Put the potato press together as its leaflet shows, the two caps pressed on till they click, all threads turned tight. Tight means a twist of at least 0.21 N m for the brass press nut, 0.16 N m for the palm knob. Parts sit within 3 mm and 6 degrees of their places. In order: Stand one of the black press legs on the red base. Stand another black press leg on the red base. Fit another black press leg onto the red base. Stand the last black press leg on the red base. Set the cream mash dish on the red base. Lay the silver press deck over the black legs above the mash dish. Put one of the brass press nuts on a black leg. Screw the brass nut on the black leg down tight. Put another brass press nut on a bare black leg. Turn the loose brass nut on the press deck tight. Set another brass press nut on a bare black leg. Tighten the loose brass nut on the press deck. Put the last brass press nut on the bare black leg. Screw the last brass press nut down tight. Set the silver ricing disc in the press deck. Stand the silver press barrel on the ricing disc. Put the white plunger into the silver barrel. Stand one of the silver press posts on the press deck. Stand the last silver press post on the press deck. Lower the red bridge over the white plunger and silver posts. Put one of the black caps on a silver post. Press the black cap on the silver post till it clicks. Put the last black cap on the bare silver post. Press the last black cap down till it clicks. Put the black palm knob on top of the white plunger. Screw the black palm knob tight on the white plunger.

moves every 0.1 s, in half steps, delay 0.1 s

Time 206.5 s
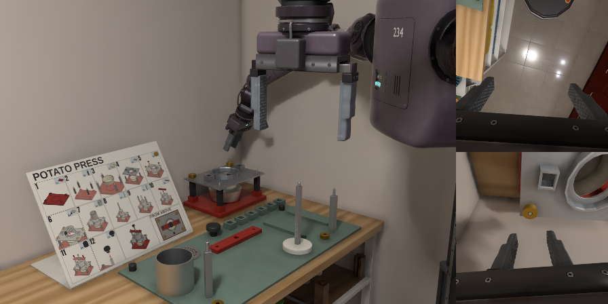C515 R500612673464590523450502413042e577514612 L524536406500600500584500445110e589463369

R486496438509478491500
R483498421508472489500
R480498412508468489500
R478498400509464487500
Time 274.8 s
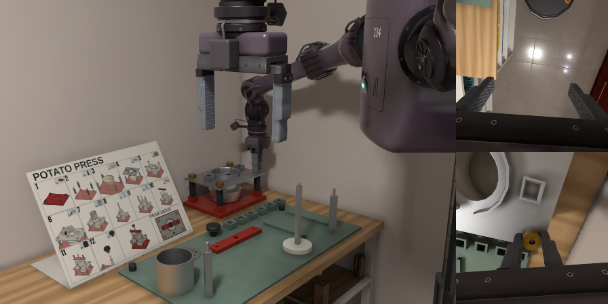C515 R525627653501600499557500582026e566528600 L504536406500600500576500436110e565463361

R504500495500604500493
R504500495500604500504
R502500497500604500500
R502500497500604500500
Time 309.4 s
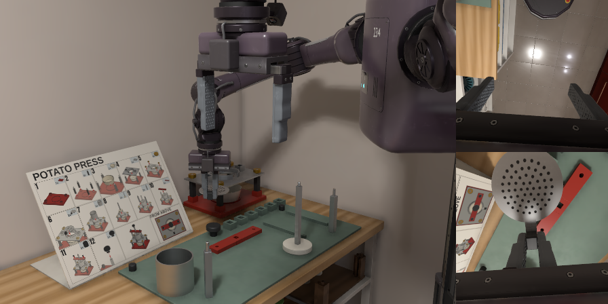C515 R490617569499600500600501495015e554522597 L504536406500600500576500436110e565463361

R553488588501464498500
R548492591501464498500
R542496592500464500500
R537498596502464501500
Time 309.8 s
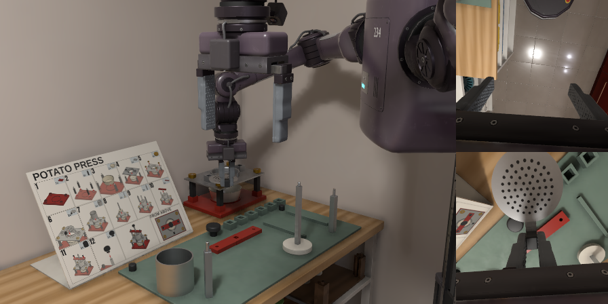C515 R500616589500600499597500523015e567518602 L504536406500600500576500436110e565463361

R532500595502464501500
R527502596502464501500
R524504599503464500500
R519504600502464501500
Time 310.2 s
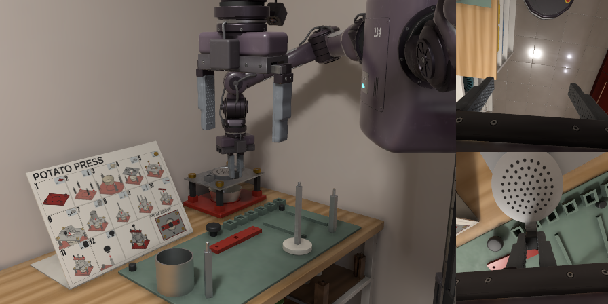C515 R507617614500600500586500551015e573516603 L504536406500600500576500436110e565463361

R516506598502464501500
R513508588502468501500
R509510576502472501500
R507514555503478500500
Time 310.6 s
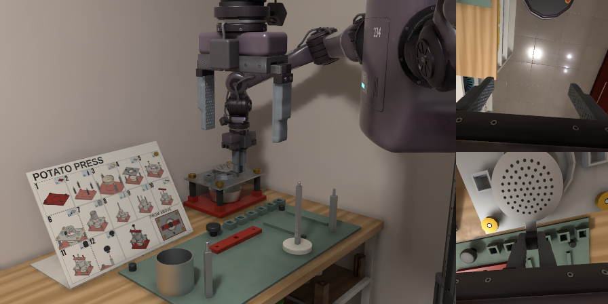C515 R509619631500600499574501568015e570518603 L504536406500600500576500435110e565463361

R505514534503484500500
R502506514502490501500
hold
hold
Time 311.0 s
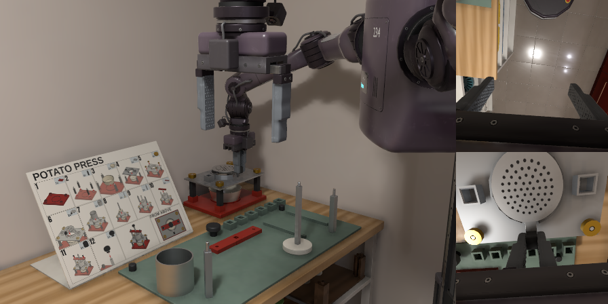C515 R509621636500600500568500574015e567519602 L504536406500600500576500435110e565463361

hold
R501498498
R501500498
R504504495
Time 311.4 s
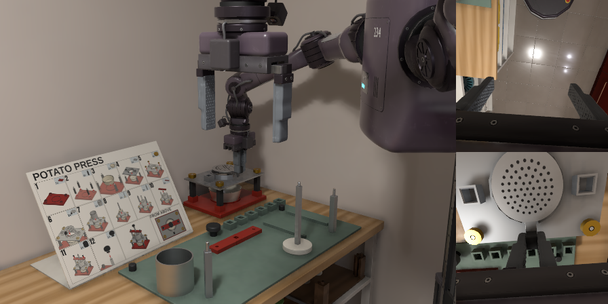C515 R509622636500600500568500573015e567519602 L504536406500600500576500436110e565463361

R505508494500500500500
R504508495
R502508497
R502508497
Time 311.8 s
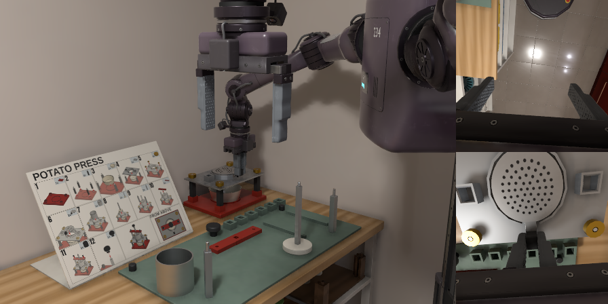C515 R509624635500600500568500573015e566520601 L504536406500600500576500436110e565463361

R502508497
R501508498
R501508498
R501508498
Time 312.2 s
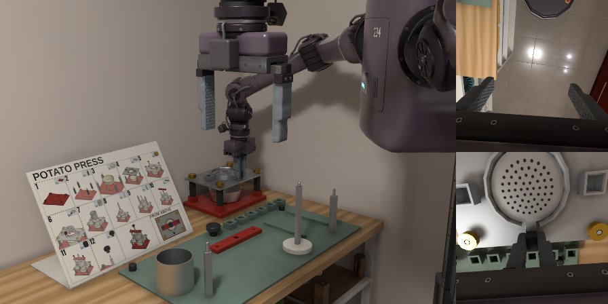C515 R509627635500600500568500573015e565521601 L504536406500600500576500435110e565463361

R504506498
R504504498
hold
hold
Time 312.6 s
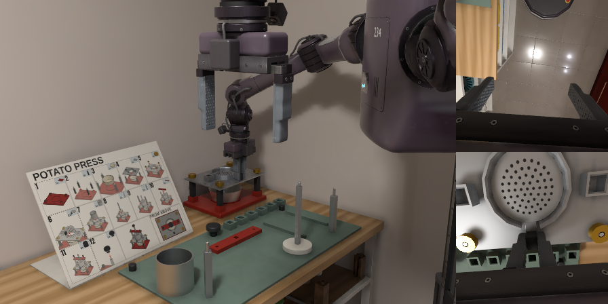C515 R509627635500600500568500573015e565522601 L504536406500600500576500436110e565463361

R502500497
R502500497500500500519
hold
hold
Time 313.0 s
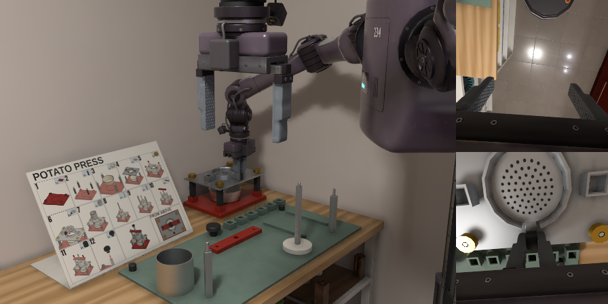C515 R509627635500600500568500573015e565522601 L504536406500600500576500435110e565463361

hold
hold
hold
R504496498
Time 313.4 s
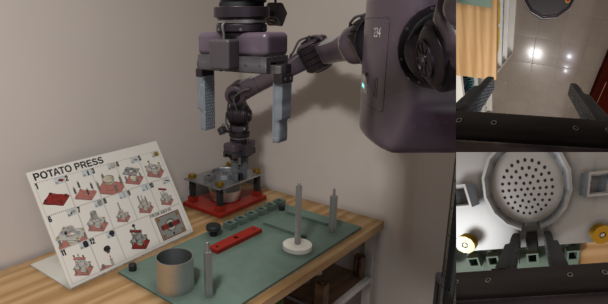C515 R509628635500600500568500573034e565522601 L504536406500600500576500436110e565463361

hold
hold
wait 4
R499498494
hold
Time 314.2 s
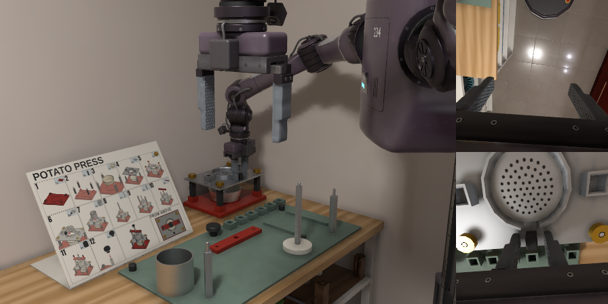C515 R509628635500600500568500573034e565522601 L504536406500600500576500436110e565463361

hold
hold
R502482497
R502466497500500500507
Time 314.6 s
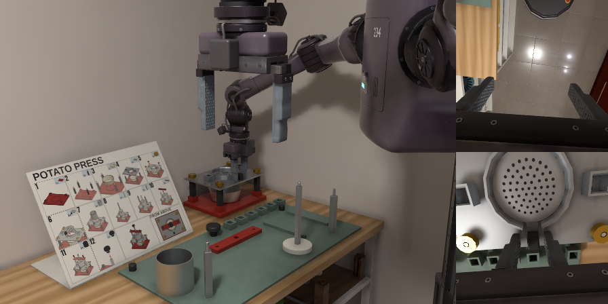C515 R509627635500600500568500573034e565521601 L504536406500600500576500436110e565463361

R498456486500498500500
R493454468499496502533
R486464441499490502500
R478478418499482504540
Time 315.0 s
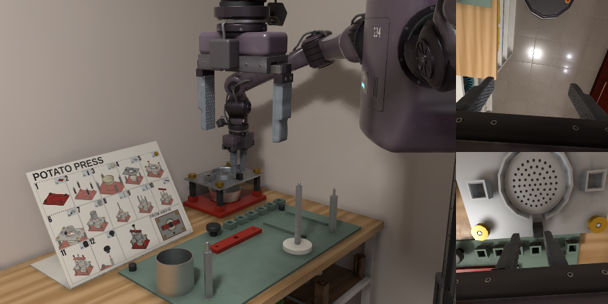C515 R508619631499600500566501575042e570517603 L504536406500600500576500435110e565463361

R472490403499478504540
R471496397499476504540
R469500393499474504532
R470500394499476504500
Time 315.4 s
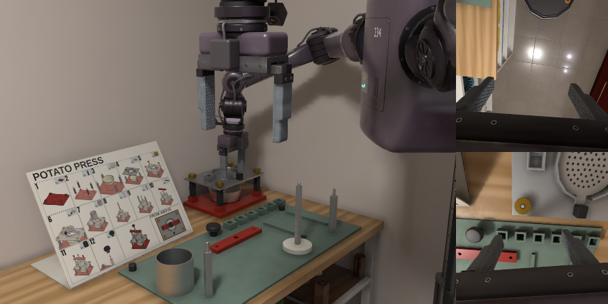C515 R501617609496600499552503585100e570517603 L504536406500600500576500436110e565463361

R470502394498476506500e472504494
R472502396498476506500
R472500396501476506500
R473504394501476506500
